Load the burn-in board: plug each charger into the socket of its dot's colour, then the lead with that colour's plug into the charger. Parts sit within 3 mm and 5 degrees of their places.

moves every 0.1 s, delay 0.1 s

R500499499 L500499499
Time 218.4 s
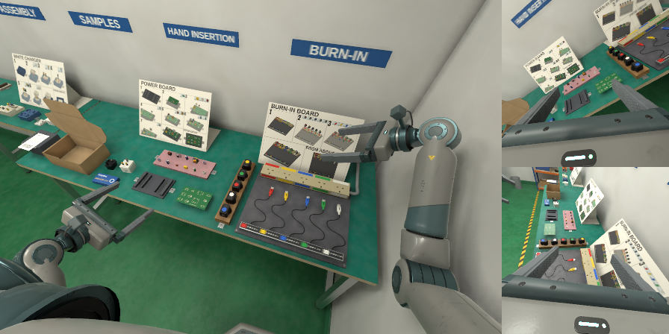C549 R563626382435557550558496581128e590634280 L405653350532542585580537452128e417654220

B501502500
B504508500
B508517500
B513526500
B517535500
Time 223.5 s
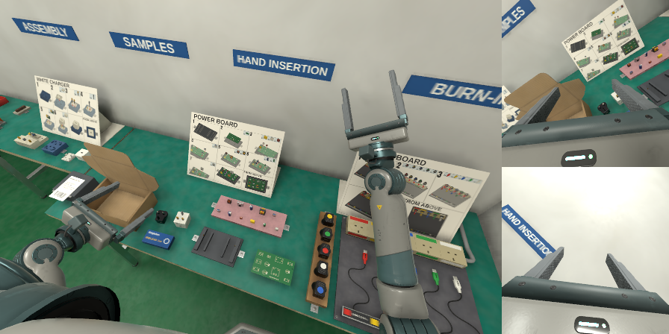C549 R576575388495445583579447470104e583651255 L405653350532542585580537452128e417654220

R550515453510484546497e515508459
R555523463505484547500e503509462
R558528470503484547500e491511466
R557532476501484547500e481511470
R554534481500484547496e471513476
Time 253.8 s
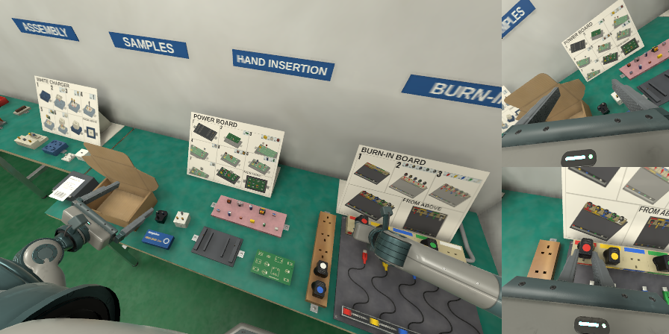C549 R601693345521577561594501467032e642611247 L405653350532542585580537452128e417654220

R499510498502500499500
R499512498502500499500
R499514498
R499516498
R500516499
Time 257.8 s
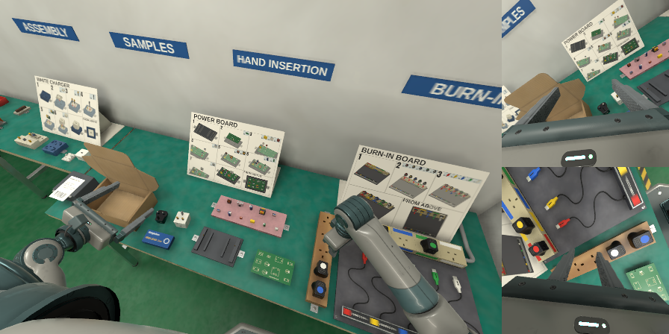C549 R572691323517599503413516452053e603645249 L405653350532542585580537452128e417654220

R478499483484549508500e513479533
R477499483484550508500e509485524
R478498485485546508500e506489515
R480498488487539507500e507492509
R487497492491527505500e508493505
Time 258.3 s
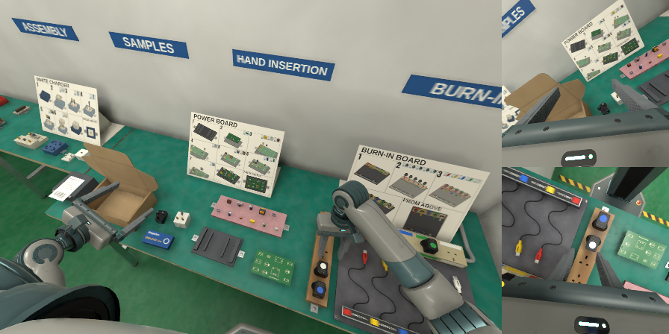C549 R563691317498597476401502515053e605640259 L405653350532542585580537452128e417654220

R493499495495515503500e506495503
hold
hold
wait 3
R500499498
hold
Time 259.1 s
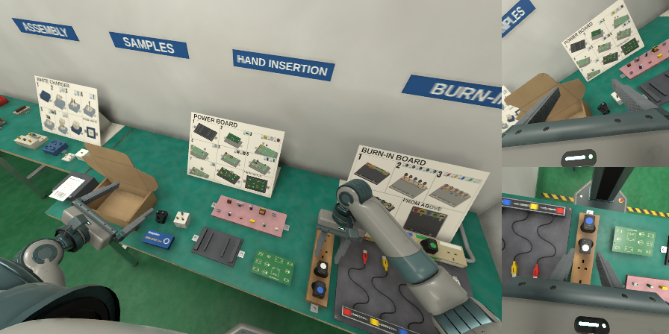C549 R560691316490595471406500533053e607638261 L405653350532542585580537452128e417654220

hold
hold
R500511498e504498500
R500523498501500500500e508496500
R500532498e510493500
R501533498e510493501
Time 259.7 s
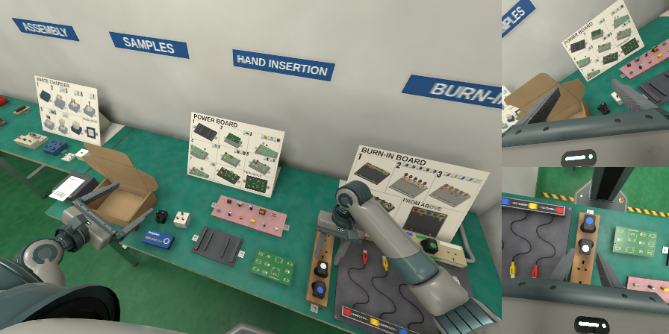C549 R560694315490595471406500533053e608638260 L405653350532542585580537452128e417654220

R501524498e507494501
hold
hold
hold
hold
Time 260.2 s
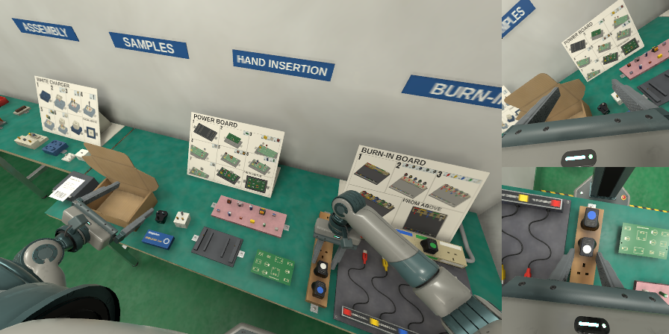C549 R560703315490595472406500533053e610636261 L405653350532542585580537452128e417654220

R500499499500500500460
R500499499500500500460
R500499499500500500460
hold
R500492500e506495504
R500479500e515484510
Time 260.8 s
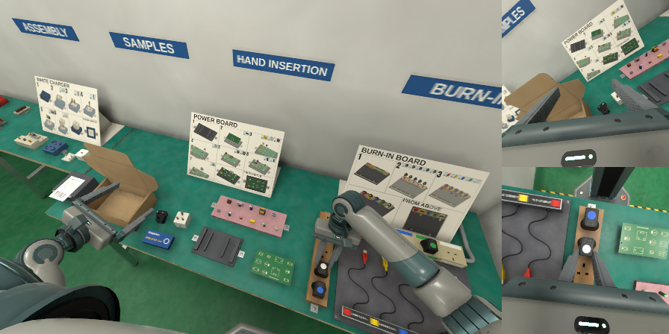C549 R560703315490595472406500533033e610636261 L405653350532542585580537452128e417654220

R506465500502496500500e527471516
R515456500503489500500e537459518
R531459499505477499500e544454514
R549471500508464499500e546455503
R563484500511454499500e547459489
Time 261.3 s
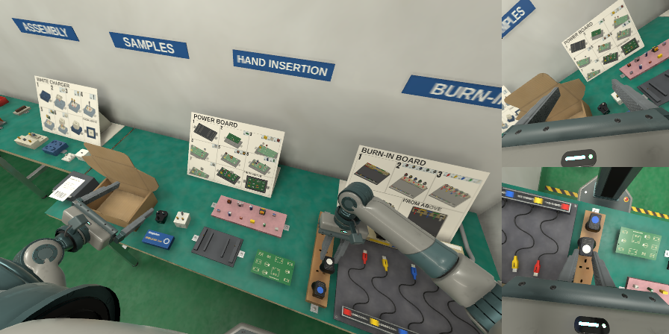C549 R564691315494597475403500523033e621625265 L405653350532542585580537452128e417654220

R570492501512448498500
R572494502513446498500
R572495503514445498500e544466460
R572494503513445498500e542465454
R571494503512444497500
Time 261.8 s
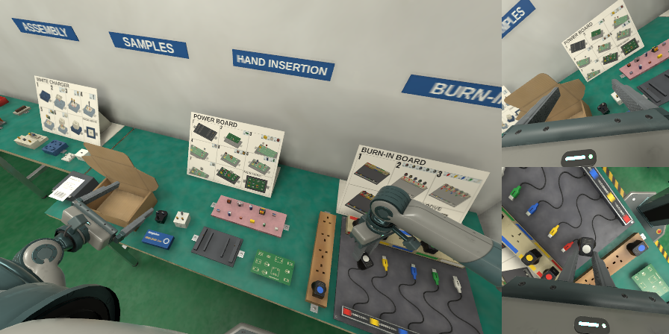C549 R590687316508599492410503456033e639609257 L405653350532542585580537452128e417654220

R571494503511444496500
R570494503509444495500
R571493502507444494500
R571493501505444492500
R571493500502444491500
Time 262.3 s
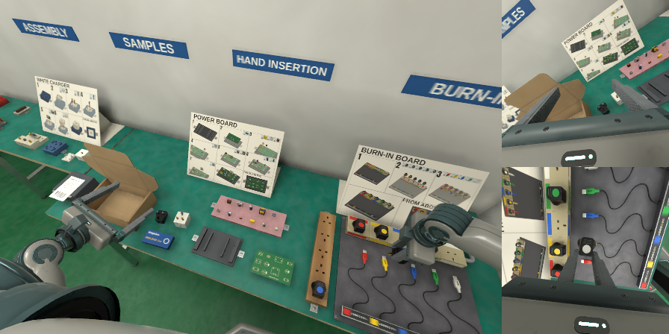C549 R619685318510599514467516407033e654594239 L405653350532542585580537452128e417654220

R570494499500445489500
R569493500499446488500
R568494499499447487500
R567494500499447486500e508474490
R566495499499448486500e508469497
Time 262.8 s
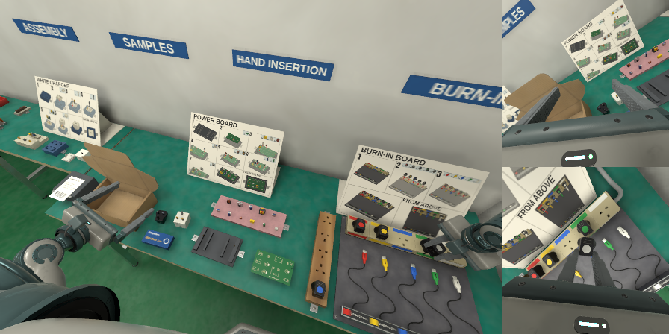C549 R647683318509597522543516411033e659582228 L405653350532542585580537452128e417654220

R563497500499450487500e506471504
R557507499499456488500e503481509
R546519499499464490500
R530528499499477493500
R515529499
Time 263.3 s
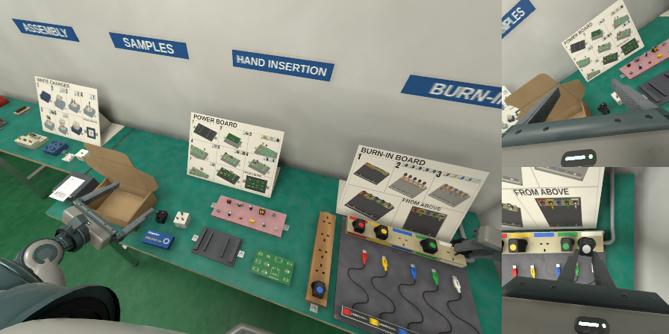C549 R672685318509596527590503457033e661574229 L405653350532542585580537452128e417654220

R505521499500495498500
hold
hold
hold
hold
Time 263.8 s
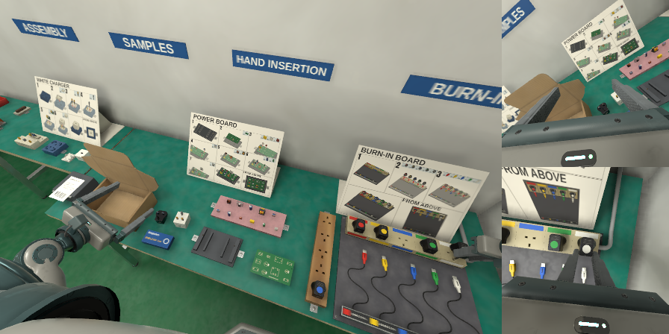C549 R676693318509596527594500467033e660577232 L405653350532542585580537452128e417654220

hold
hold
hold
R497498500
hold
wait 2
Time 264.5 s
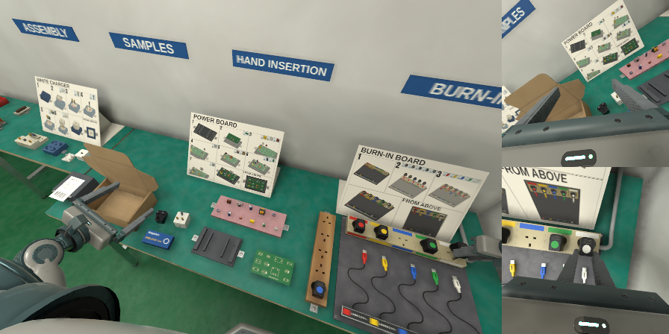C549 R676693318509596527594500467033e660577232 L405653350532542585580537452128e417654220

hold
R499500499
R499501499
R499504499
R499507499500500499500
R499510499
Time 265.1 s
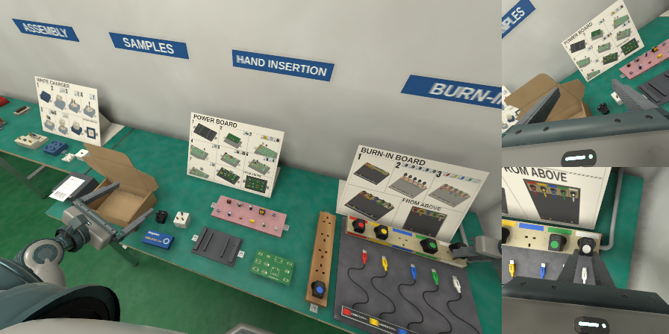C549 R676694318509596527594500467033e660578233 L405653350532542585580537452128e417654220

R499512499
R499514499
R499515499
R499515499
R499516499
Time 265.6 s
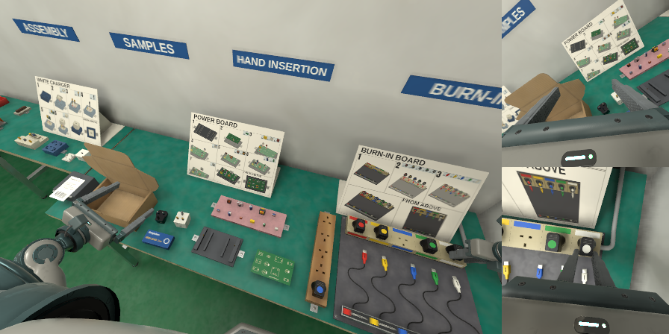C548 R676699319510595528594500467033e659580235 L405653350532542585580537452128e417654220

R499515499
R499513499
R499503499
R499497499
R499495499
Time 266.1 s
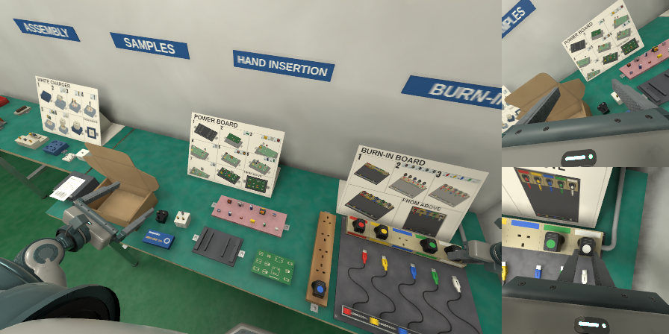C548 R676700319511595529594499467033e659582236 L405653350532542585580537452128e418654221

hold
hold
hold
hold
hold
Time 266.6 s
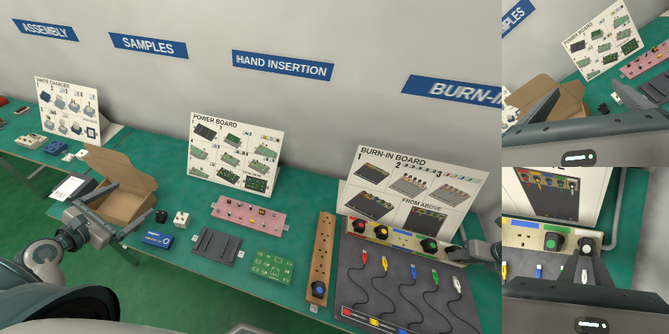C549 R675700318510596527594500467033e658581235 L405653350532542585580537452128e416654220

R499496500500500500520
R499497500
hold
R498495499501500499500
R496484495
R491472489
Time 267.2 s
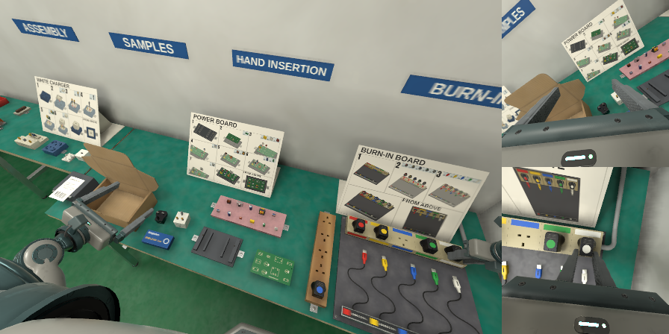C549 R675700318510596527594499467050e658581235 L405653350532542585580537452128e416654220

R474470483501500500500
R455474481502500500500
R438484481502500500500e505488478
R430492482503500499500
R427497484
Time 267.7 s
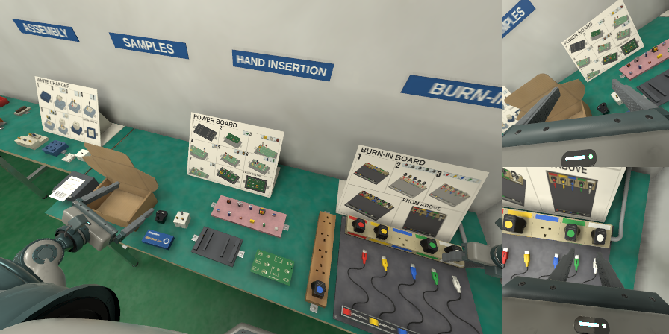C548 R662690312511595529594499467053e661575226 L405653350532542585580537452128e417654220

R425499484503500499500
R425499484503500500500
R425499484503500500500
R425499485503500500500
R425500484503500499500
